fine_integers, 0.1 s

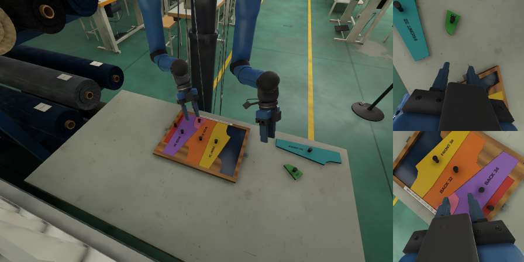R 407 28 81, 44 31 -84, 57 -82 -1, 42. L 499 363 104, 44 21 -87, 73 -65 21, 42. Base. Camera 997 161 684, -63 -12 -76, -17 98 -1
40706,2776,8056,-27284,-8406,-7969,4220,49918,36298,10424,27413,13130,7931,4180,0,0,0

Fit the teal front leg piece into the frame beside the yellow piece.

43447,-1348,9342,-28132,-6813,-7925,4221,50215,40921,9290,27432,14582,8121,4180,-3,-11,-1
